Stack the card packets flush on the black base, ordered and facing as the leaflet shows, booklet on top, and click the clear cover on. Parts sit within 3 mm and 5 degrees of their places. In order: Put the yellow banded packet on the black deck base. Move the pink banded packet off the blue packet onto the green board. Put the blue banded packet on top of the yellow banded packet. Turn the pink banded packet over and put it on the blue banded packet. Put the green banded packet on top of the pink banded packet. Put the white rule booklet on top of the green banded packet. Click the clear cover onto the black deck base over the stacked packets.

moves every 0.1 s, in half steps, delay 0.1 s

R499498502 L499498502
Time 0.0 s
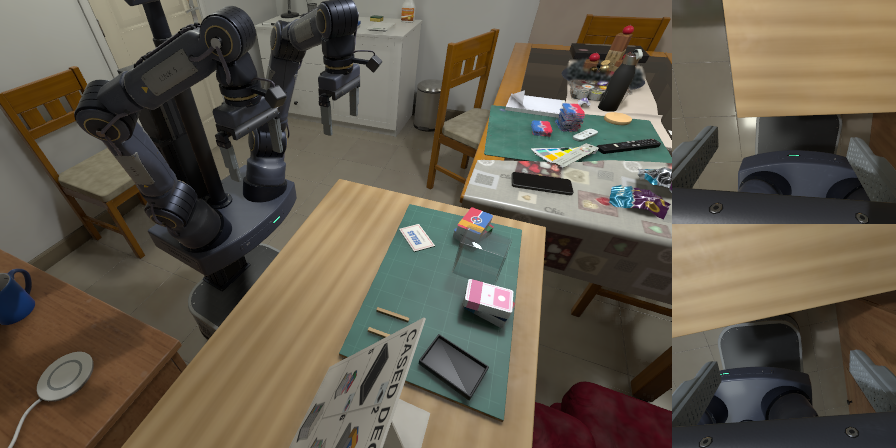C541 R455589402500600500446500416110e384563414 L496596459500600500446500416110e460563523

R499496502 L499496502
R499488502e500488500 L497488501e500488500
R497476501e500476500 L497476501e500476500
R497464501e500464500 L497464501e500464500
R499456502e503460499 L499456502e501460498
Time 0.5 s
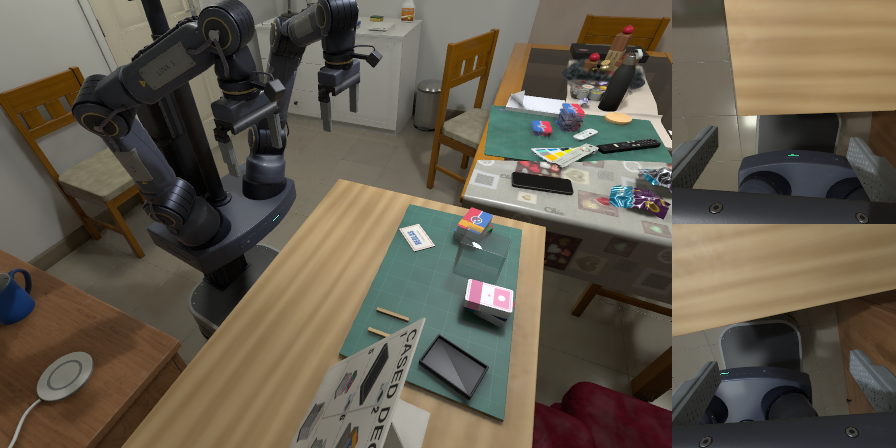C541 R454585402500600500446500416110e385560414 L496593459500600500446500416110e460560523

R499446502e506458499 L499446502e501456496
R499442502e506452509 L499442502e501456496
R499450502e503454507 L499450502e501456498
R498456503e500456500 L499456502e500458500
R497456501e499456497 L499456502e500456500
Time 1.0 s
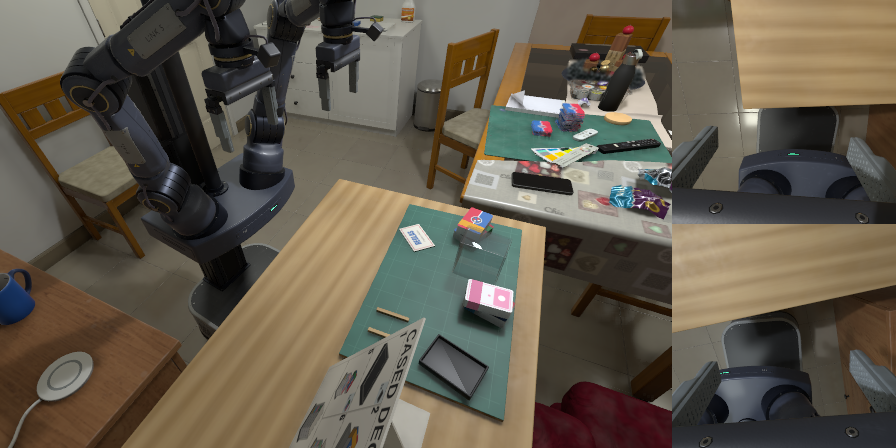C541 R455572402500600500446500416110e385549415 L496580459500600500446500416110e460549523

R497454501e500456500 L497454501e500456500
R499454502e502456501 L497454501e501456498
R499452502e501454503 L499452502e501456498
R499454502e502456501 L499454502e500456500
R499454502e500456500 L499454502e500456500
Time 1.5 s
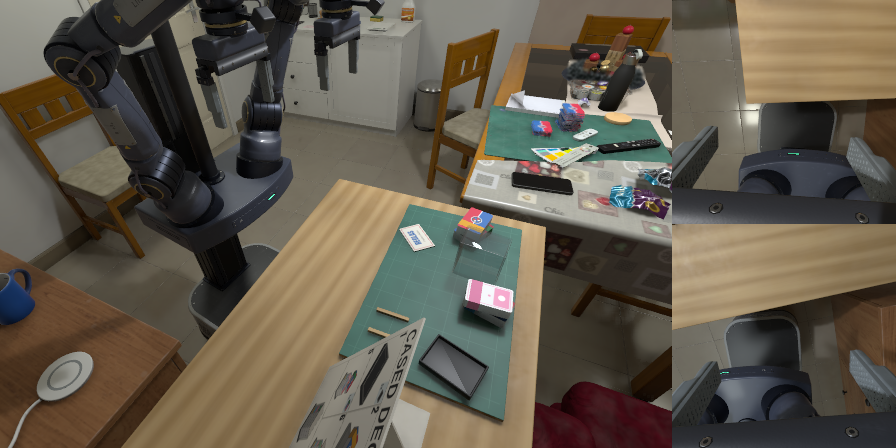C541 R455560402500600500446500416110e385537415 L496568459500600500446500416110e460538523

R499456502e499458497 L497456501e500456500
R497456501e500456500 L497456501e500456500
R497454501e500456500 L499454502e500456500
R498454503e501456496 L498456503e500456500
R498456503e501458496 L498456503e500456500
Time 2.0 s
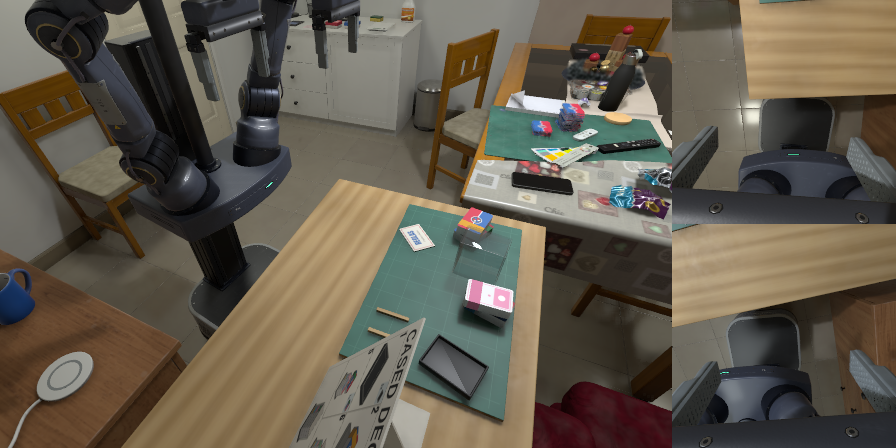C541 R455548402500600500446500416110e385523415 L496555459500600500446500416110e460524523

R499458502e499458497 L499458502e500458500
R497460501e498458496 L499460502e502456501
R497472501e495462497 L497472501e501460503
R497484501e497476498 L497484501e501476503
hold
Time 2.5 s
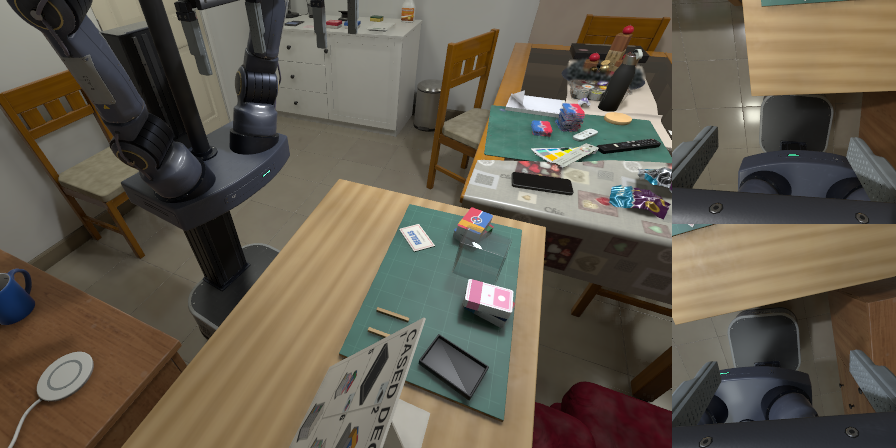C541 R455540402500600500446500416110e385515414 L496547459500600500446500416110e460515523

hold
hold
hold
hold
B506498497
B516493491
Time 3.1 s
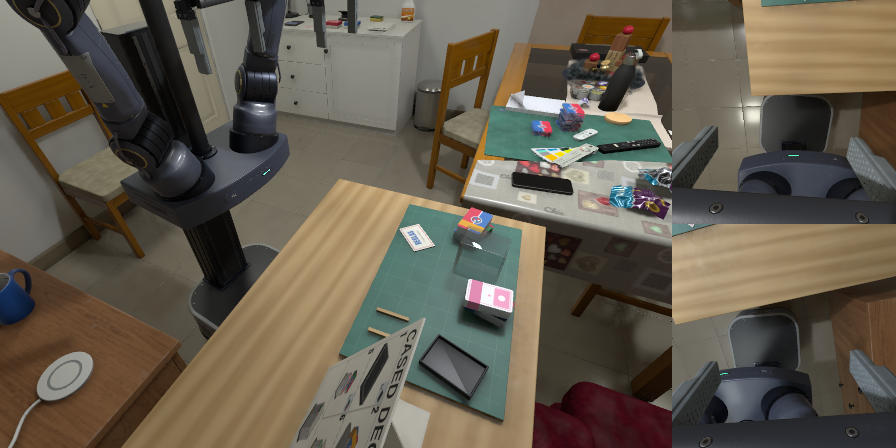C541 R454540402500600500446500416110e384514414 L496547459500600500446500416110e460514523

R501500498 B528488485
L502500494 B538483479
B547478474
B554475470
B558473468
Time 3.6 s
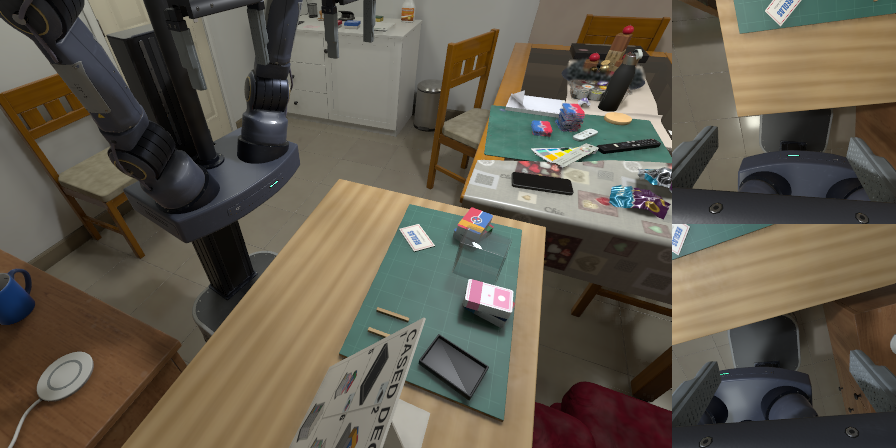C541 R459540382500600500440500420110e389514400 L504547435500600500440500420110e471514505

B561472466
B562471466
B559472467
B554475470
B549478473
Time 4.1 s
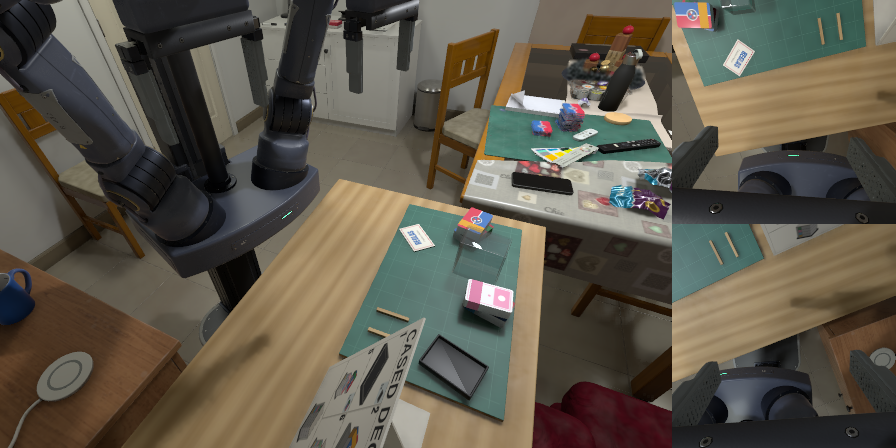C541 R462540344500600500431500428110e395514372 L514547392500600500431500427110e489514466

B539482478
B530486483
B518492490
hold
hold
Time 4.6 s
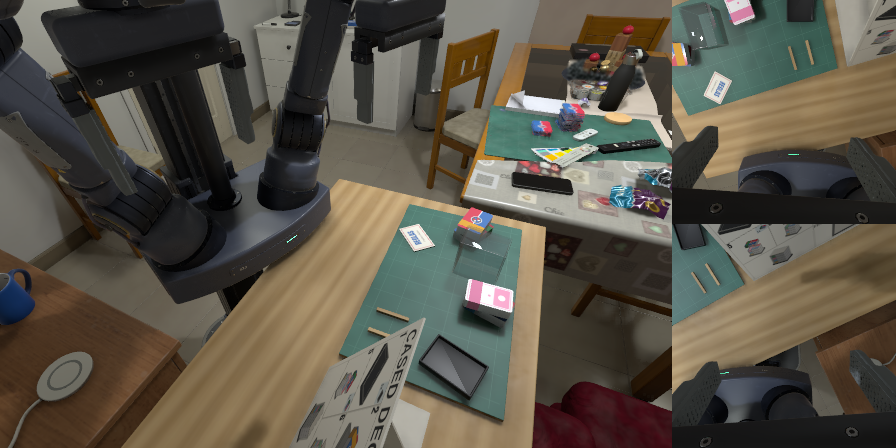C541 R462540325500600500426500432110e396514355 L516547369500600501427500432110e497514442

hold
hold
hold
hold
hold
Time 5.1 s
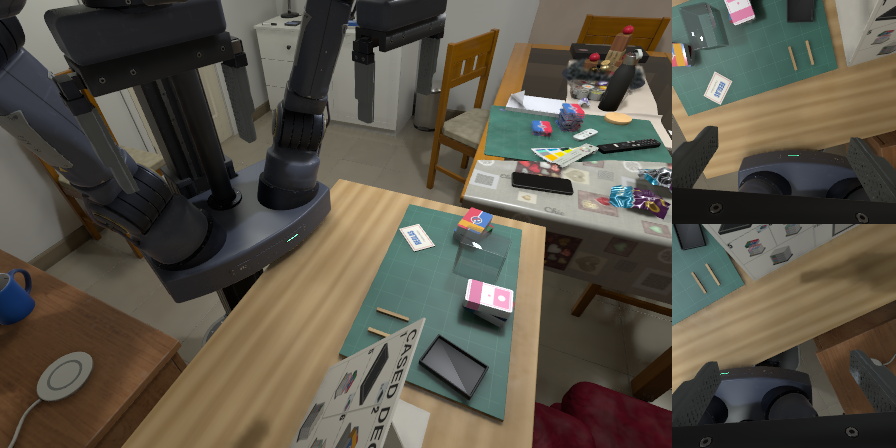C541 R462540325500600500427500432110e397514354 L516547369500600500427500432110e498514441

L511514512500490500474
L526532522500478500500
L546556538500462500500
L560574550500450500500
L571586560500444500500
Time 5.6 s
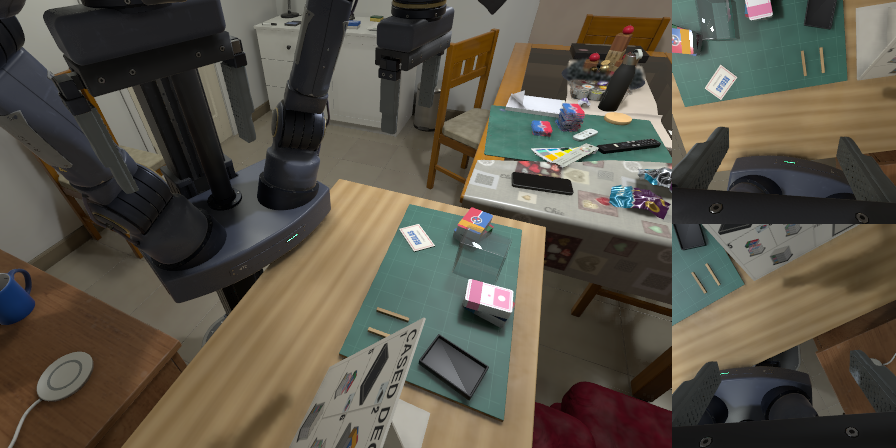C541 R462540325500600500427500432110e397514354 L523556375500600501441500419085e498513446

L573590561498442499500
L573590561498440499500
L571590560500442500500
L570590557500442500500
L572594558501442498500
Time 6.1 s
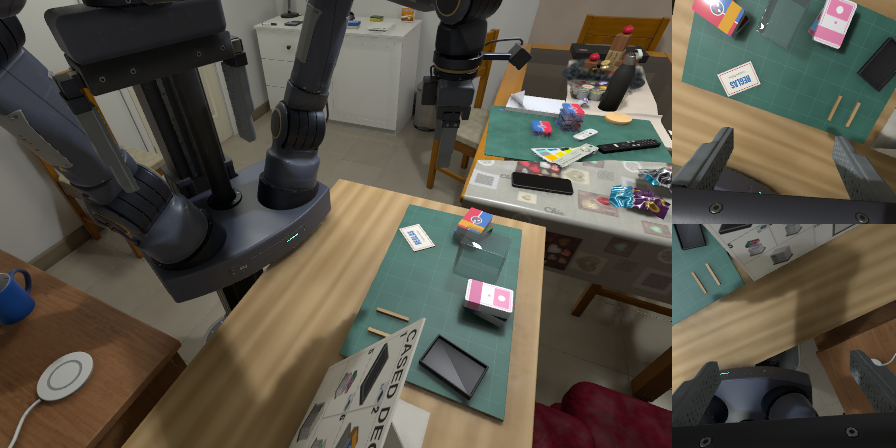C541 R462540326500600500427500432110e397514354 L542580390499600500490500401084e499514455

L569594558501442498500
L568594557500444500500
L569594556498444499500
L569596556499446497500
L565598553499446497500
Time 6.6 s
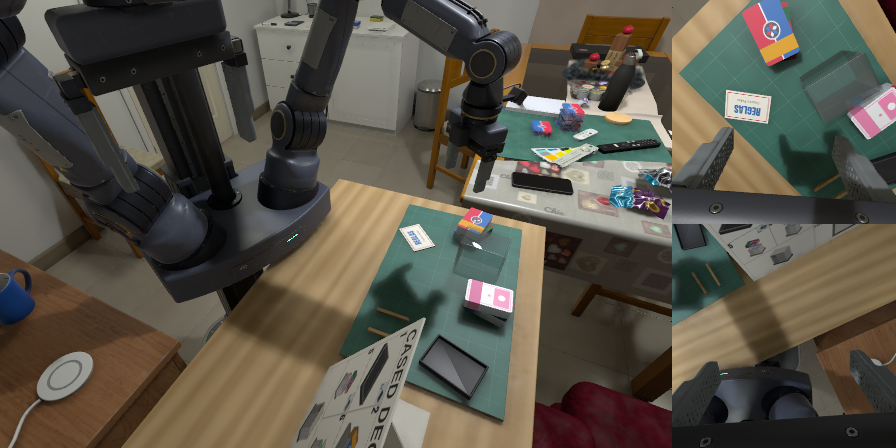C541 R462540326500600500427500432110e397514354 L561605405499600500541500409084e505516453

L562598551500448500500
L559598549500452500500
L553596543499456497500
L537580532499470497500
L519554518498484499500
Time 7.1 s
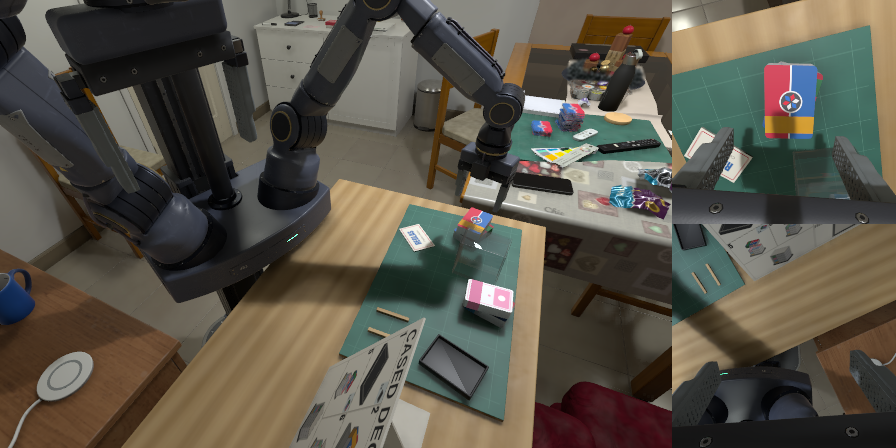C541 R462540326500600500427500432110e397514354 L576631417500600500576500434084e518524444

L507526507
L502508501501498498500
hold
L497498498500500500500
hold
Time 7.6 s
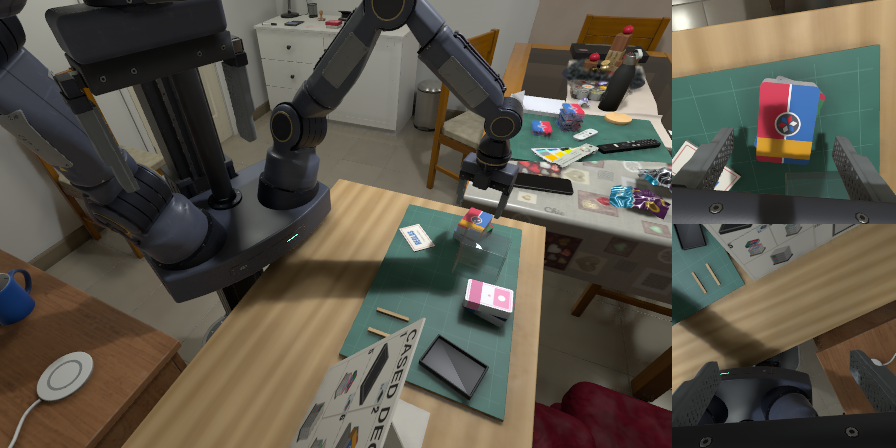C541 R462540326500600500427500432110e397514354 L578636419500600500579500438084e522527442

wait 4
L496496502
hold
hold
hold
L500516500
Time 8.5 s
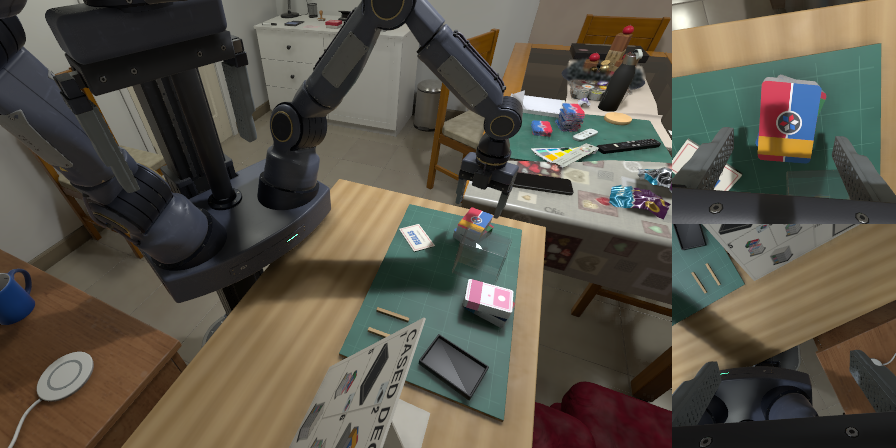C541 R462540326500600500427500432110e397514354 L577636419500600500578500438084e522527442

L501532498
L501542498500502500500
L501540498
L500536500
L499528502
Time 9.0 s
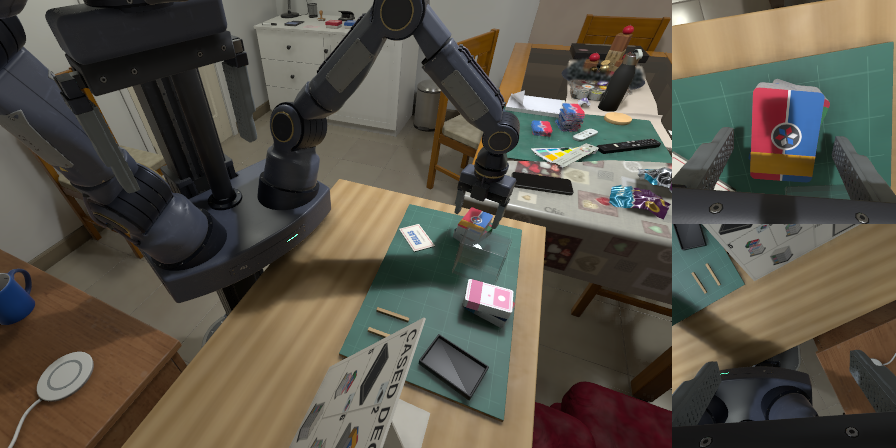C541 R462540326500600500427500432110e397514354 L578645418500600500578500437084e526531440

hold
L497504501
hold
L497498501498500499460
hold
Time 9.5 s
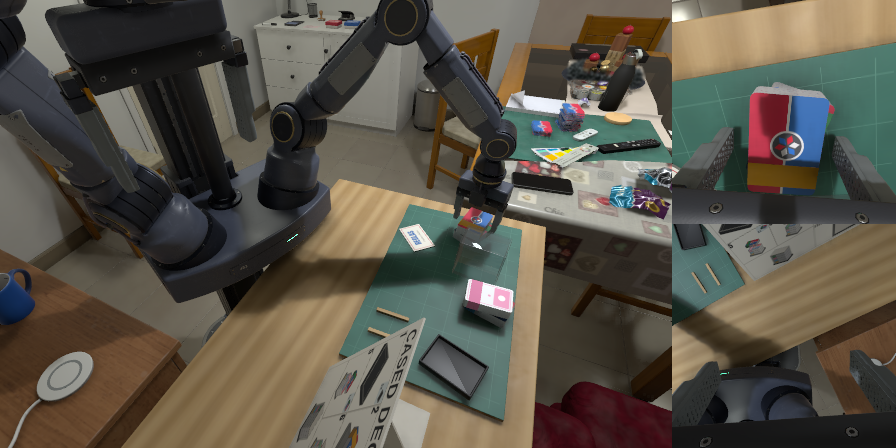C541 R462540326500600500427500432110e397514354 L578648418500600500578500437084e527533439

hold
hold
hold
hold
L500492500
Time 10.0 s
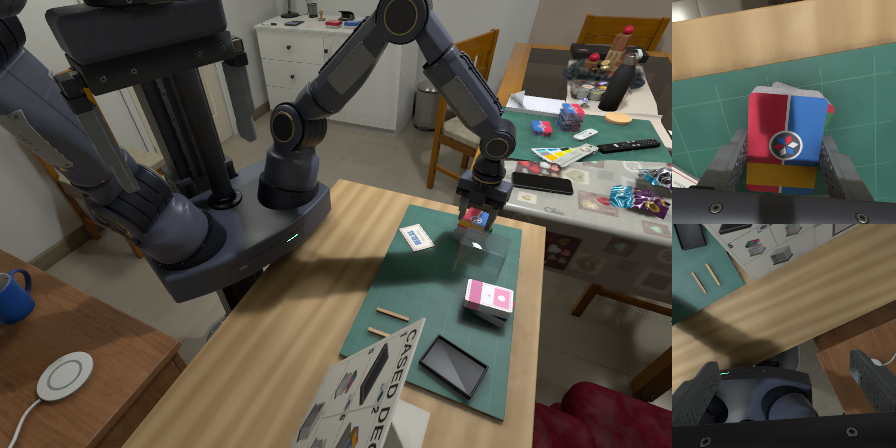C541 R462540326500600500427500432110e397514354 L578648418500600499578499437058e527533439

L500480500
L500470500
L497466501
L497472501
hold
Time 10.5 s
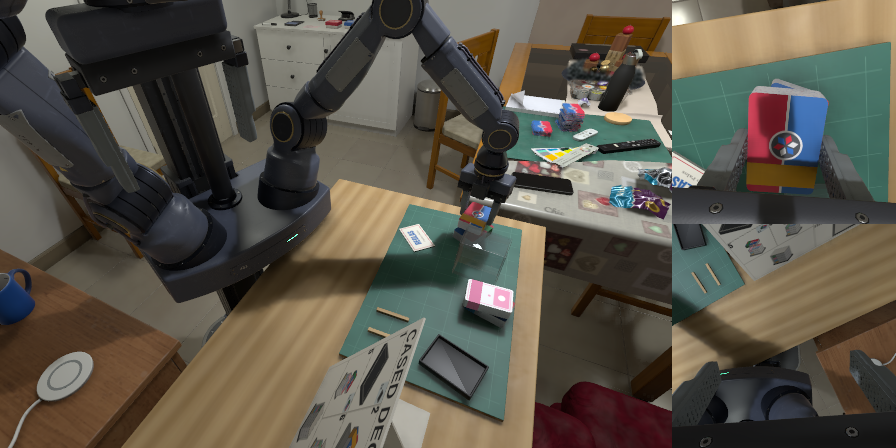C541 R462540326500600500427500432110e397514354 L578642418500600499578499437057e525530440

hold
hold
hold
L497476498500502500500
L492452490500506500500
L485426466500518500500
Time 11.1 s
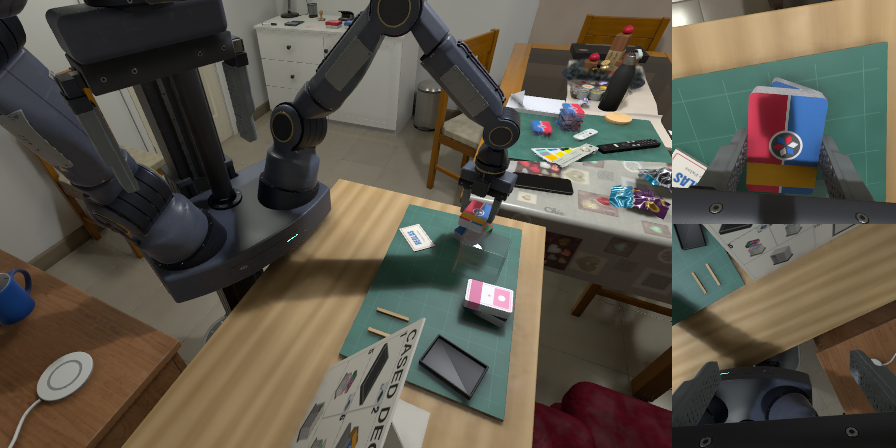C541 R462540326500600500427500432110e397514354 L578640418500600499578500437057e524529441

L475414440500530500500
L466420414501544498500
L458436394501554498500
L451456383500562500500
L450472380500564500500
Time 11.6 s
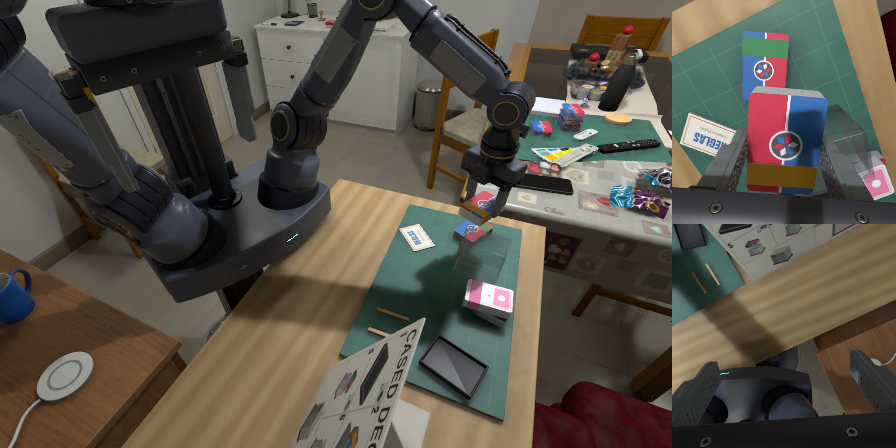C541 R462540326500600500427500432110e397514354 L572622401501600500555500417057e516523440

L450484377500564500500
L452494378500564500500
L450506380500564500500
L452514381500562500500
L454524382500562500500
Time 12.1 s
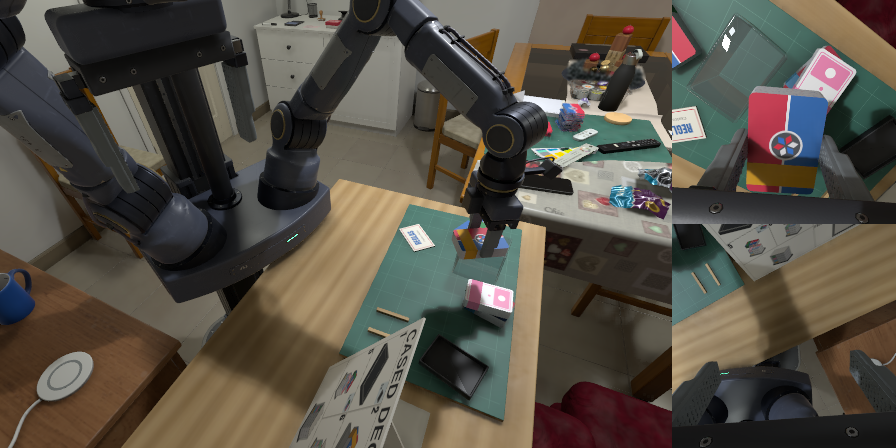C541 R462540326500600500427500432110e397514354 L560619369500600500500500400057e516528426

L453534384499560502500
L455548391497558501500
L458562397498554499500
L464580413498546499500
L472590431500538500500
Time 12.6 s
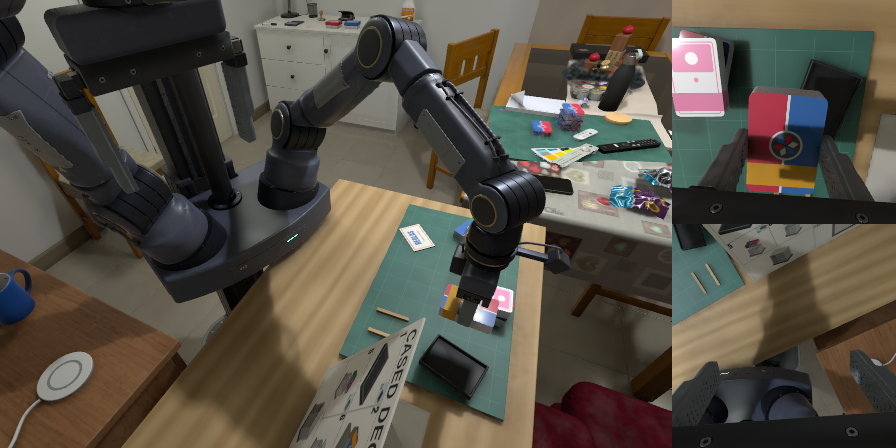C541 R462540326500600500427500432110e397514354 L548630339500600500449500414057e518542406

L483578460500522500500
L491560482498510499500
L498530496
hold
L501498503500500500500
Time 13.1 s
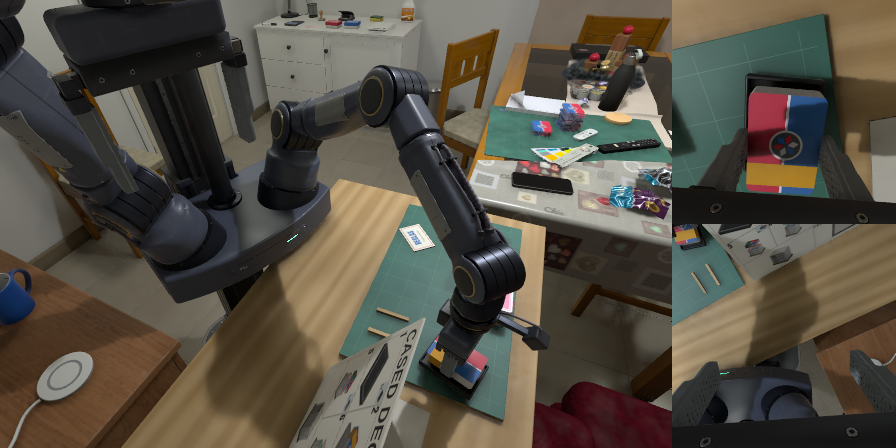C541 R462540326500600500427500432110e397514355 L544647329500600500434500425057e518555395

hold
L501500503
L499508504
L499518504
L501522503
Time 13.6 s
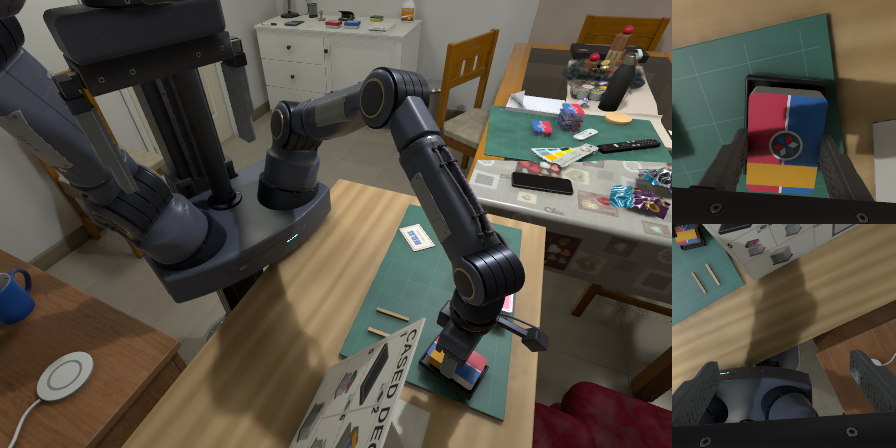C541 R462540326500600500427500432110e397514354 L544649329500600501434500425057e518555395

L499520502500500500515
L499510502
hold
hold
hold
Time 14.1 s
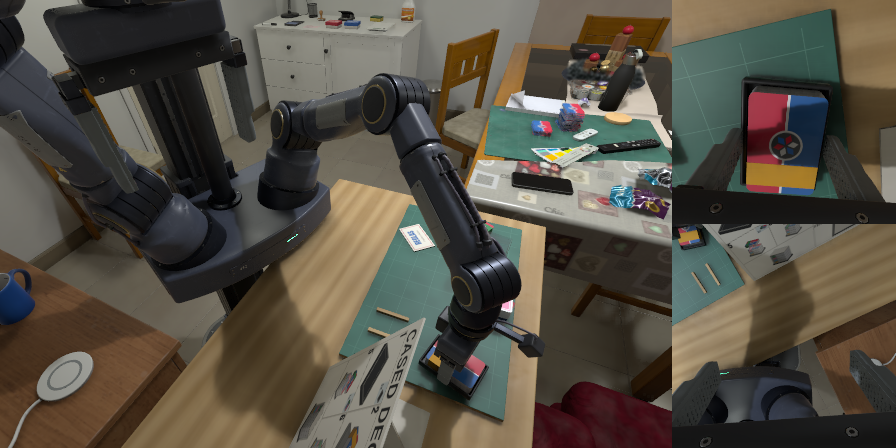C541 R462540326500600500427500432110e397514354 L544652329500600501434500425072e519557394

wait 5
L501498503
hold
L501500503
L501500503
hold
L499498502499500502472
hold
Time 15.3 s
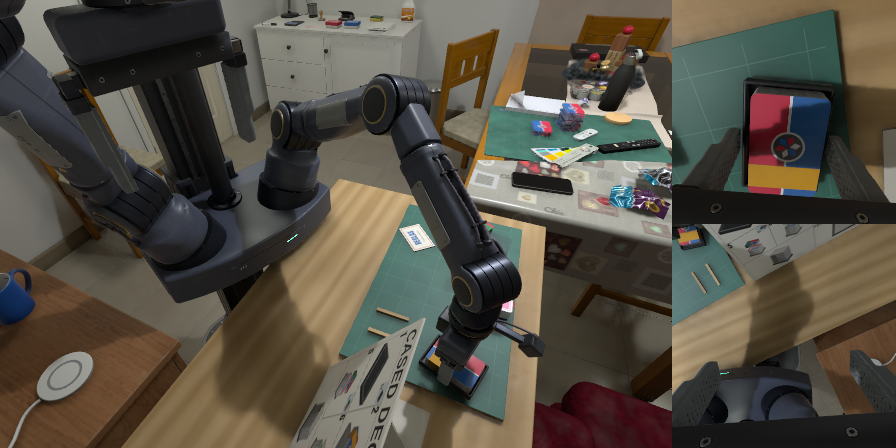C541 R462540326500600500427500432110e397514354 L545653329500600501434500425072e519557394

hold
hold
hold
hold
hold
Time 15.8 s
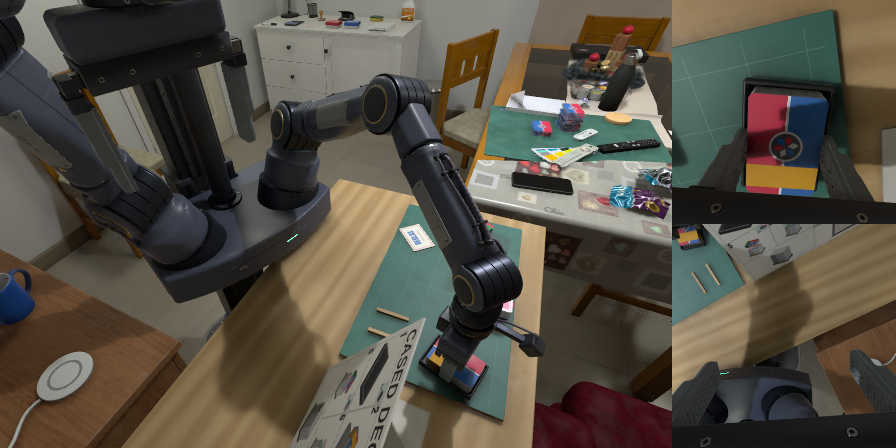C541 R462540326500600500427500432110e397514354 L545652329499600500434500425058e519558394

L499494502
L499492502
L501492503
hold
L501502503
L499504502498500499515
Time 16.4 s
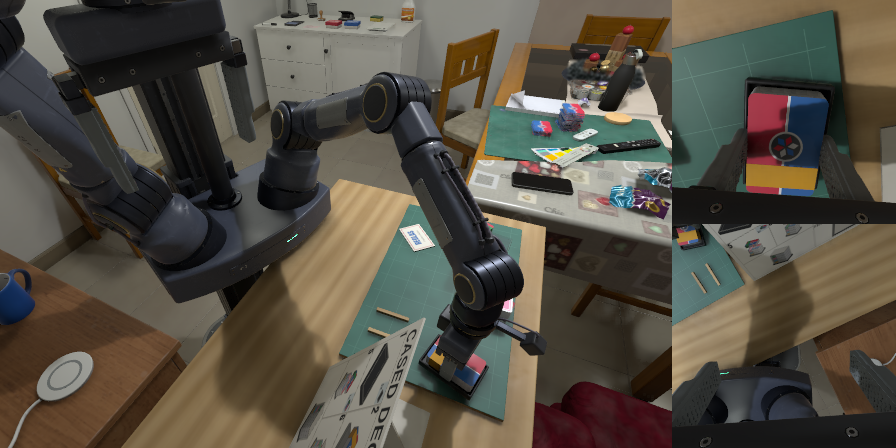C541 R462540326500600500427500432110e397514354 L545652330499600500434500425057e519557394

L499504502
hold
hold
hold
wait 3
L499480502500500500538
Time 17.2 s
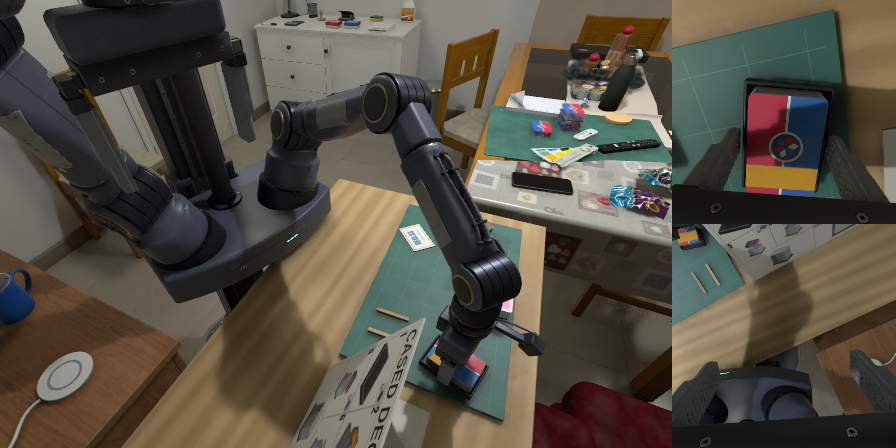C541 R462540326500600500427500432110e397514354 L545653330500600500434500425072e519557394

L501458506500502500500e506486513
L513438521500520500500e513472531
L528432538500540500500e519464544
L538436552500556500500
L544452561500564500500
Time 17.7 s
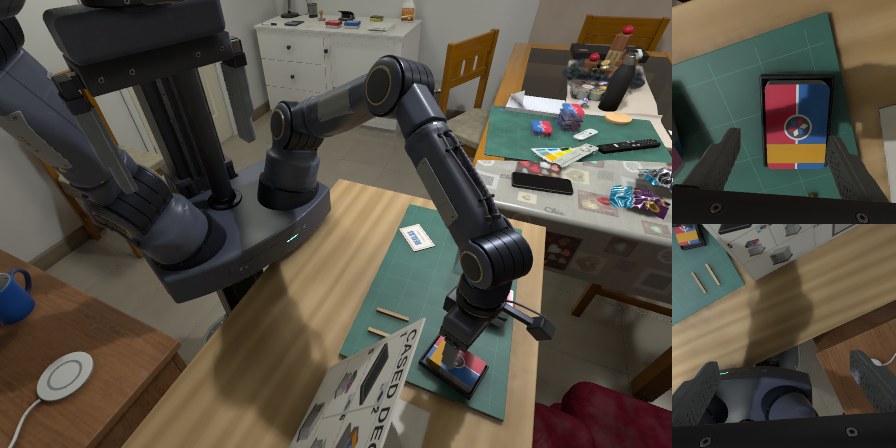C541 R462540326500600500427500432110e397514354 L549640334500600500421500439072e522549403

L544466563500568500500
L547472563500570500500
L545480562500570500500
L545488562500570500500
L543498562500568500500
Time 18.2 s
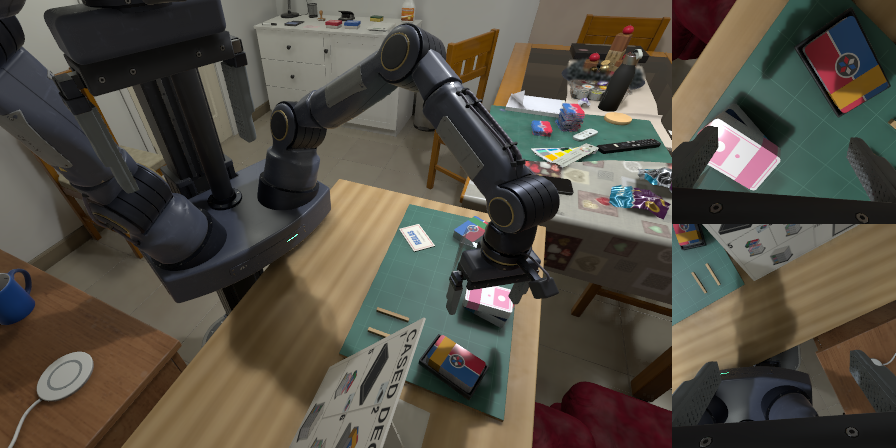C541 R462540326500600500427500432110e397514354 L559633349500600500400500490110e528545415

L541508557500562500500
L530520542500546500500
L517524526500528500500
L505518511500514500500
hold
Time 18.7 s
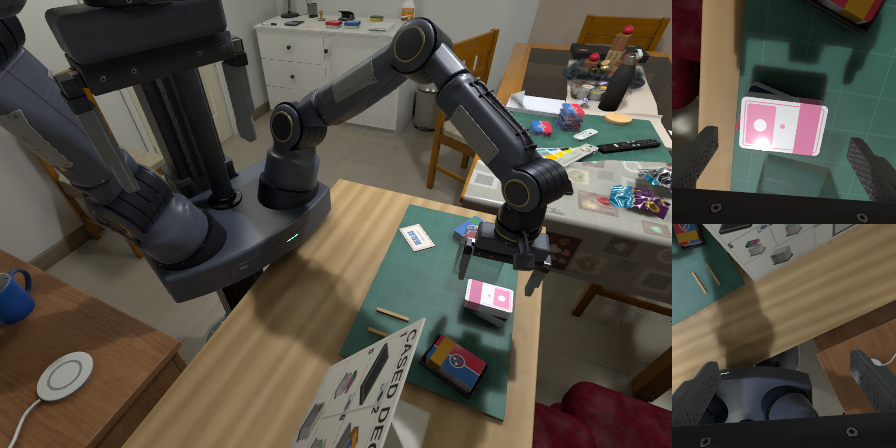C541 R462540326500600500427500432110e397514354 L569637361499600500407499538110e534547424

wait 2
L499498502
L499500502
L499516502
L499534502501500498500
L499542502
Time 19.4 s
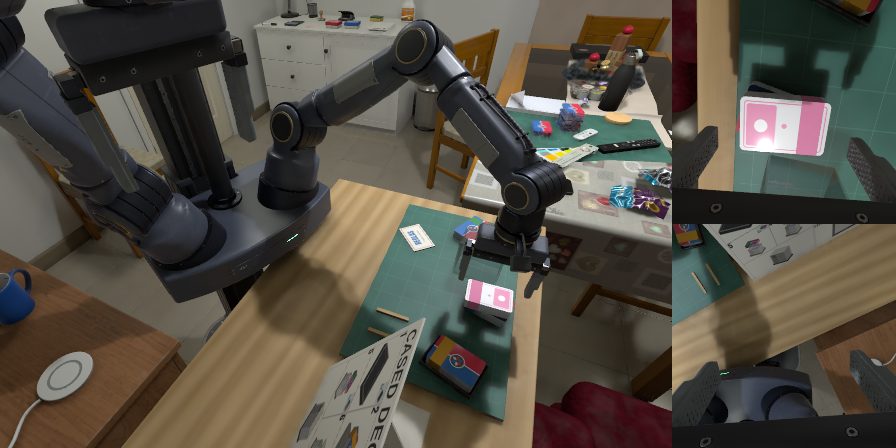C541 R462540326500600500427500432110e397514354 L569638361499600500408499538110e535547424

L497538501
L497534501
L499528502
L499516502498500499500
L499504502
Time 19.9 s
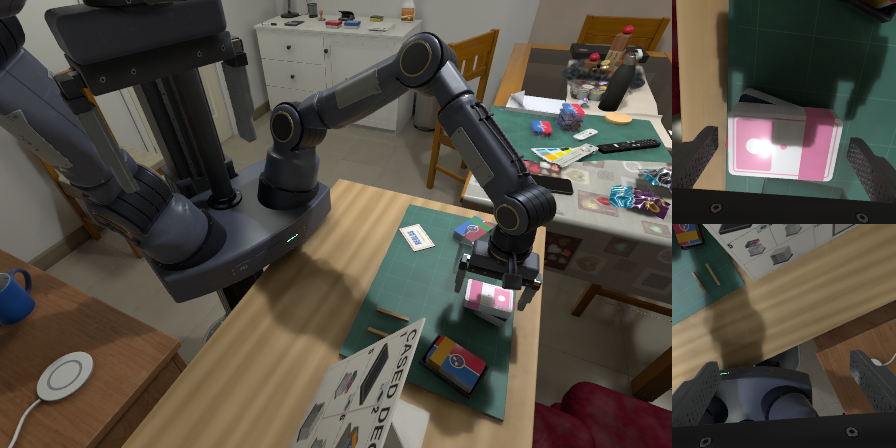C541 R462540326500600500427500432110e397514354 L569649361500600500408500538110e536552422

L499498502
L499498502500500500464
hold
hold
hold
hold
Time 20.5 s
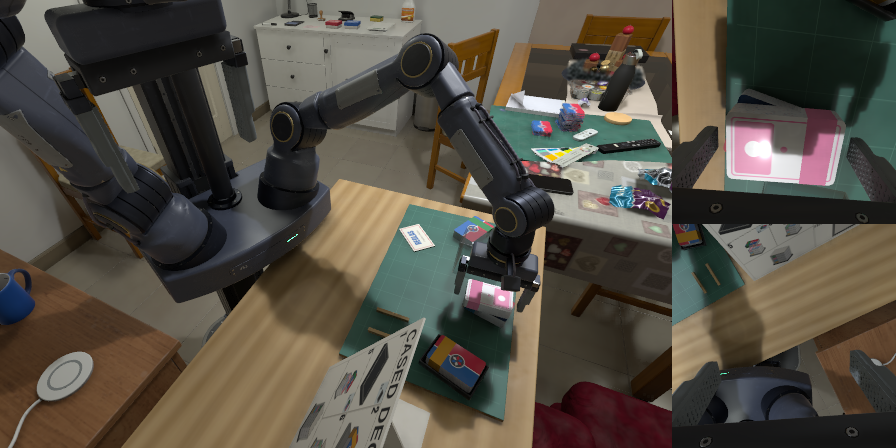C541 R462540326500600500427500432110e397514354 L569649361500600500408500538105e536552422

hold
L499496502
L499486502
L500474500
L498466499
